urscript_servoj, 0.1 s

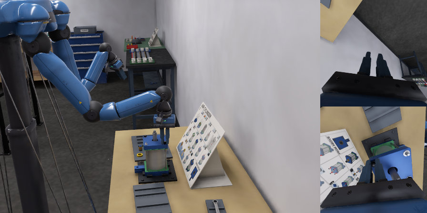R joints 0 28 81 0 -108 -82, 594 -214 185, 0 0 -100, -99 13 0, 12. L joints 40 4 140 0 -113 0, 383 469 331, 39 33 -86, -64 77 1, 19. Torso joints 845. Base. Camera 504 -1656 843, 5 95 -32, 100 -6 -3
servoj([-0.0061, 0.4824, 1.4055, -0.0034, -1.8902, -1.4327]) # right
rq_move(223) # right
servoj([0.6959, 0.0676, 2.4375, -0.0035, -1.9645, -0.0047]) # left
rq_move(203) # left
set_torso([0.845])
set_base([0.000, 0.000, 0.0000])

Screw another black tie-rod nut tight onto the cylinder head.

servoj([-0.0068, 0.4806, 1.4075, -0.0032, -1.8907, -1.4057]) # right
rq_move(255) # right
servoj([0.6972, 0.0678, 2.4374, -0.0025, -1.9650, -0.0052]) # left
set_base([0.000, 0.000, 0.0004])
